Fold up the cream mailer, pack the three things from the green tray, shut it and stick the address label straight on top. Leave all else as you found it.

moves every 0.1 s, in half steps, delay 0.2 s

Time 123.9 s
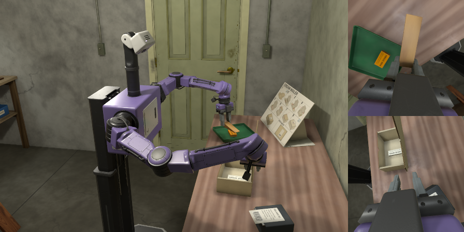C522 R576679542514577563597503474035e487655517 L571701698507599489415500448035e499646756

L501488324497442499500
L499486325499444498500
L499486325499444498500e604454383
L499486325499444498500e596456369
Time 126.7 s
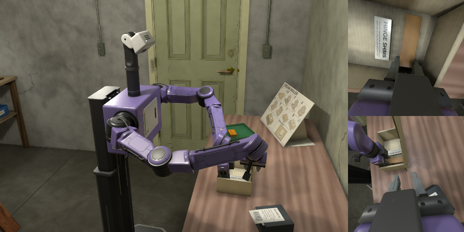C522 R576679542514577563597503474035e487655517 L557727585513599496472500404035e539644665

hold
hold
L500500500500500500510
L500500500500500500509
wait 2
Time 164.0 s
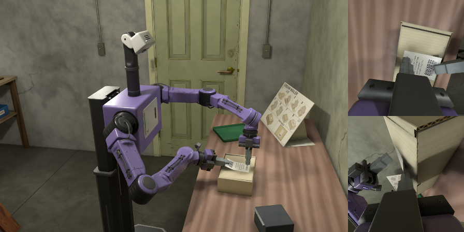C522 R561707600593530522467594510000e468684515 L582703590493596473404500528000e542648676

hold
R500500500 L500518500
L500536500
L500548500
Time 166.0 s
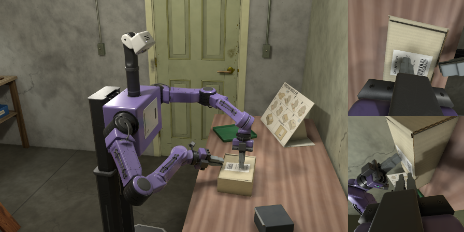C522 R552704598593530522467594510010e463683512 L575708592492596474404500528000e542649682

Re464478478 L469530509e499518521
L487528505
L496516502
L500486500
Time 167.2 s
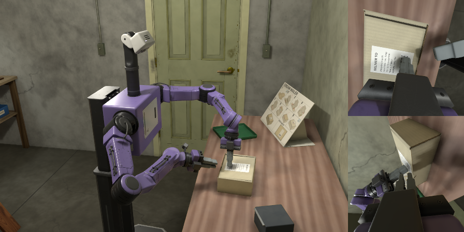C522 R545703591593530522467594510010e453678506 L561709596493596474404500528000e543648691

L498468501
L500464500
hold
L500488500
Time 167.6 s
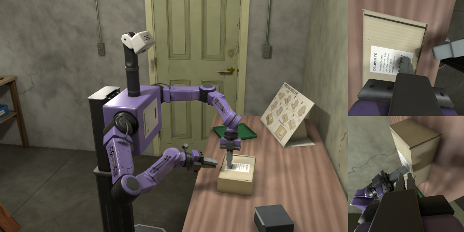C522 R545703591593530522467594510010e453678506 L561708596492596474404500528000e543648691

hold
hold
hold
R506482468495512494510 L499460507
R513464434491526487520 L500422518500500500516e498464517
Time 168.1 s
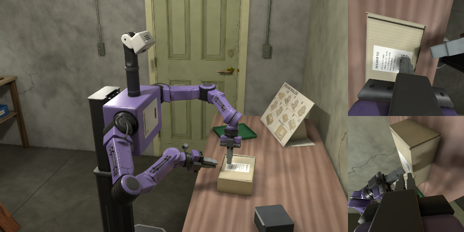C522 R545703591593530522467594510010e453678506 L561705596492596474404500528000e543646691

R519448407488538481500 L503402548e494456548
R519444398486544478510 L502408582500500500515e489466578
R521442397486546478500 L503420609
R521442397484546479510 L506426623500502500514
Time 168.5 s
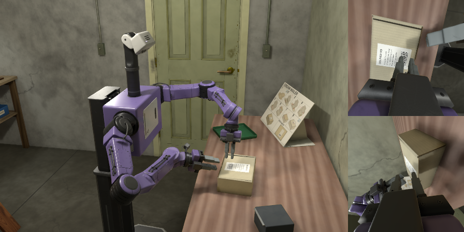C522 R547699584596526512473596509030e452677505 L561697598492596473404500528016e542642694

R520442395484546479500 L506430628
R519440393486546478510e502496499 L504432629501502502515e460478604
R518440391485546476500e503500501 L503432627e455484600
R515442400486544478500e505502502 L503434623e455488591
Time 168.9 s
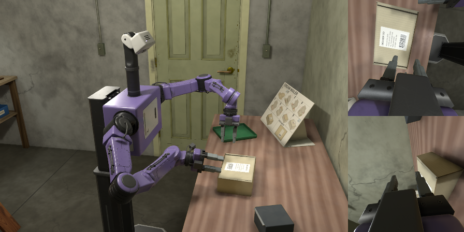C522 R550690568598515487486599506050e451674504 L562684616493596473404501528045e539637710

R511458426490532485500 L502452591
hold
hold
R501498493499504498500 L500498504
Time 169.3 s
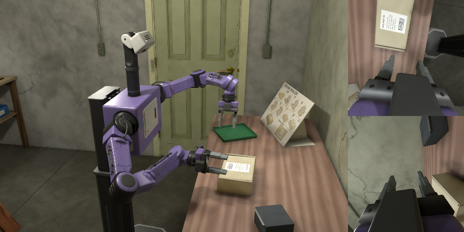C522 R552681552593502464498600501060e452674504 L563674635493596473404501528060e532635725

hold
hold
hold
hold
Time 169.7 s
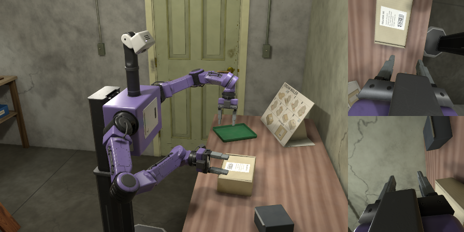C522 R553680550592500461500600500060e452674504 L563673637492596473404500528060e531634726

hold
hold
hold
hold
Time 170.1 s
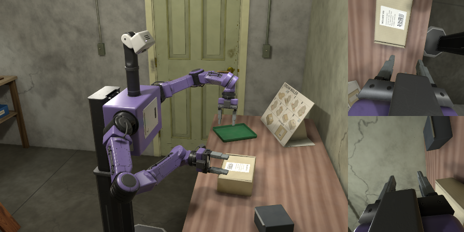C522 R553680550592500461500600500060e452674504 L563673637492596473404500528060e531634726

hold
hold
hold
hold
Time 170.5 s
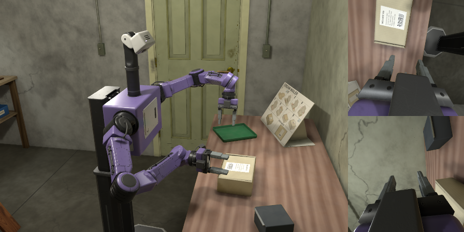C522 R553680550592500461500600500060e452674504 L563673637492596473404500528060e531634726

hold
hold
hold
hold
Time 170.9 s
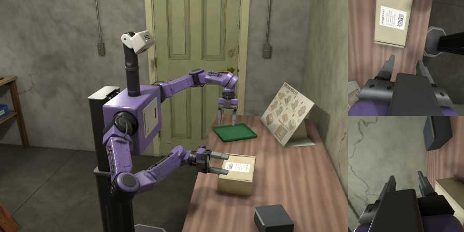C522 R553680550592500461500600500060e452674504 L563673637492596473404500528060e531634726

done
